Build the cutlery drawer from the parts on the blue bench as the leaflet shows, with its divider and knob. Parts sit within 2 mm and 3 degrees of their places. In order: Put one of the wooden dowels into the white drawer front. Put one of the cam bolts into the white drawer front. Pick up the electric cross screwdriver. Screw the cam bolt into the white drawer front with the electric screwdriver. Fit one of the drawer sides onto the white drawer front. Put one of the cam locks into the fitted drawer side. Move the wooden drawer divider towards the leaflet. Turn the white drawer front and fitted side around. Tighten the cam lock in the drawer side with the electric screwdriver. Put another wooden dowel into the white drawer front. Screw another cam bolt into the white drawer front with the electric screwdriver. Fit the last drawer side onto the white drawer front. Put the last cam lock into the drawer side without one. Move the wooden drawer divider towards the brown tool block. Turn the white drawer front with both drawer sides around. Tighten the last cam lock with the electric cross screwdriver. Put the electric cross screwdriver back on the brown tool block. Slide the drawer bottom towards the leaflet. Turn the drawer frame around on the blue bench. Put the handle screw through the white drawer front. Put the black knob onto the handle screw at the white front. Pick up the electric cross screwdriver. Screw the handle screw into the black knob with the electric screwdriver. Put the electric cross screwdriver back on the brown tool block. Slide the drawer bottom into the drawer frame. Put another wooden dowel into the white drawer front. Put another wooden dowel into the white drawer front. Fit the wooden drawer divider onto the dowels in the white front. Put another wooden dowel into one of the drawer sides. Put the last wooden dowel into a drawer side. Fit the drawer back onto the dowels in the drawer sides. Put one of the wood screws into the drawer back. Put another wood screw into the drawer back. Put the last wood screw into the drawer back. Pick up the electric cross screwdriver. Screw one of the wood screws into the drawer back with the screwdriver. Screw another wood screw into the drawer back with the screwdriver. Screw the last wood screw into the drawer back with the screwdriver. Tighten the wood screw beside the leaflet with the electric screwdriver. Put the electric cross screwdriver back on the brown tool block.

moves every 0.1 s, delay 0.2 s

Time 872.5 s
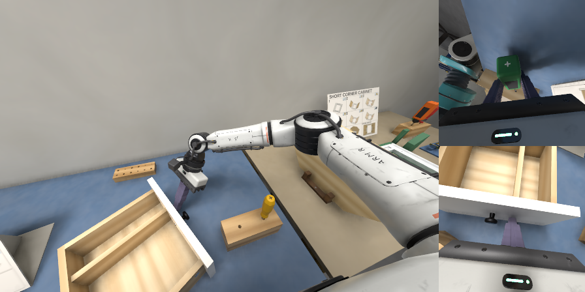C540 R460632315463587466432499573000e554551317 L379638237578558524443550564042e367546185

hold
hold
hold
hold
R495499494498500501500 L505498504
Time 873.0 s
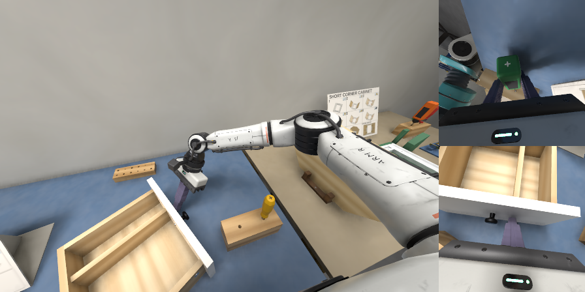C540 R460632315463587466432499573000e554551317 L379637237578558524443551564042e367546185

R494499492 L507498506
L507498507
L508498507
R494499492498499502500
hold
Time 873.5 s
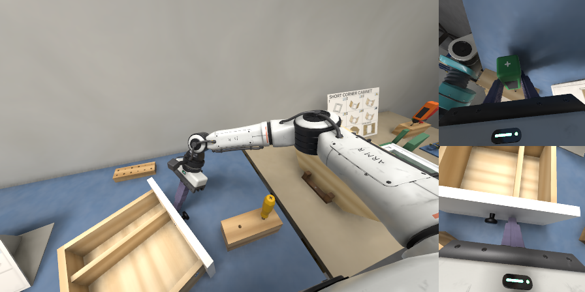C540 R460632315463587466432500574000e554551318 L379637237577559523442551564042e367546185

L508499507
L508499507
hold
L508499507
hold
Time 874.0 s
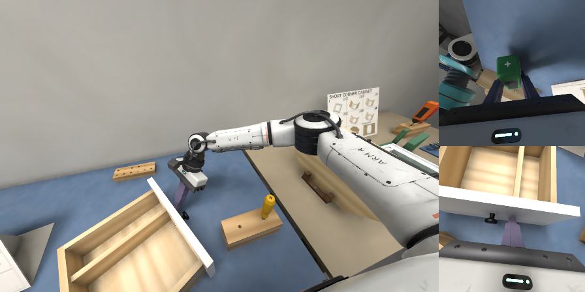C540 R460632315463587466432500574000e554551318 L379637238577559524442551564042e367546185

hold
hold
hold
hold
hold
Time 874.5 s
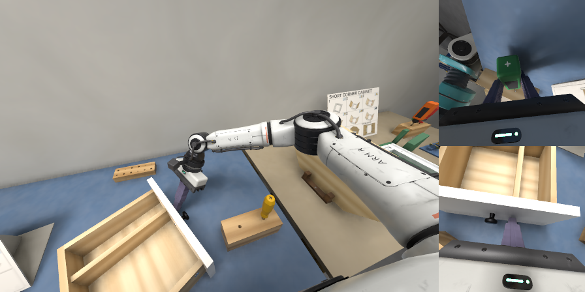C540 R460632315463586466432500574000e554551318 L380637238578559524442551564042e367546185

R495499493 L507498506
hold
L507498506
L507499507
L508499507502501498500
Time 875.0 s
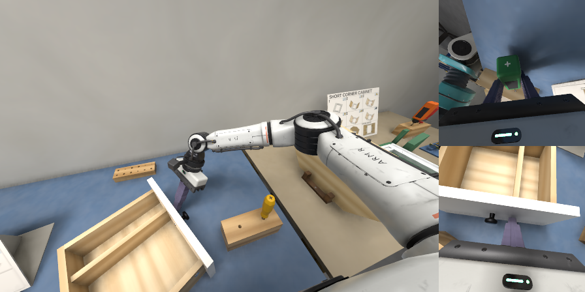C540 R460632315463586466432500574000e554551318 L380637238577559523442551564042e367545185

hold
hold
L508498507
hold
R495500492 L508498507
